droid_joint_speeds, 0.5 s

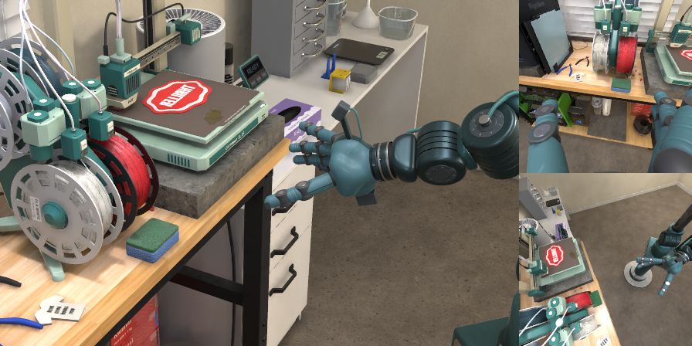R joints -13 -6 134 46 -6 116, 491 -134 261, 76 -56 -35, -58 -81 4, 126, tips 0 -76 144, 35 103 129, 12 74 147, -12 74 147, -35 103 129. Camera 922 979 960, -28 -82 -50, -95 31 2

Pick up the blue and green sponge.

[0.54, 0.44, -0.31, -0.38, 0.00, -0.21, 0.00, 0.000, 0.000, 0.000, 0.000, 0.000, 0.000, 0.000, 0.000, 0.000, 0.000, 0.000, 0.000, 0.000, 0.000, 0.000]
